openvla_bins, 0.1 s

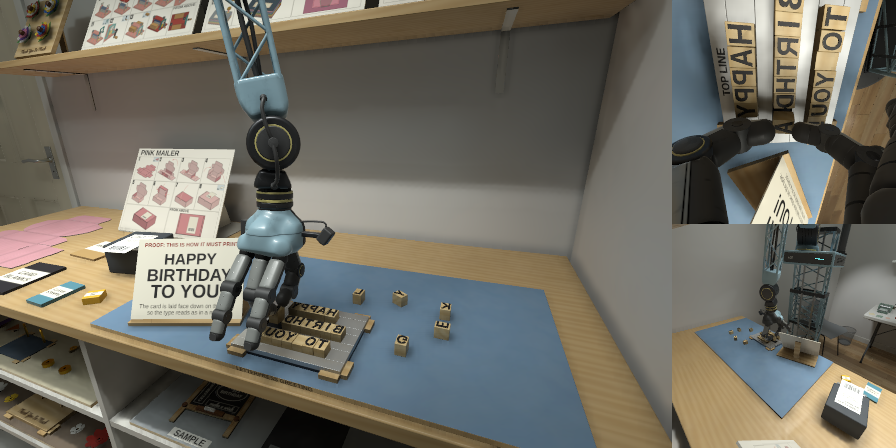R -103 146 595, -2 98 19, -37 17 -91, 16, tips 0 -21 158, 30 113 166, 0 18 160, -30 112 166. Camera 374, -3 -95 -31

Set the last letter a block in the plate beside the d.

129 129 128 128 128 128 2 128 128 128 128 128 128 128 128 128 128 128 128
